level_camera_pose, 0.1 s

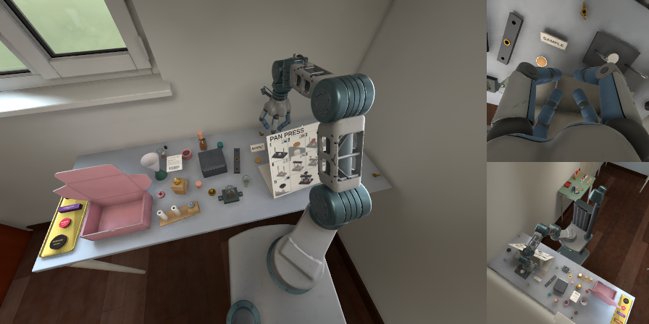R 142 572 612, 0 100 0, 99 0 -17, 35, tips 0 -27 157, 27 0 157, 0 26 157, -27 0 157. Base. Head -6 54. Camera 1555, 0 81 58, 100 0 0
R536643403500600500599500483035t500500500i500500500m500500500r500500500 B500500500 E500500

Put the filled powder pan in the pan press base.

R529651397500600500600500498037t500499500i501500500m500501500r499500500
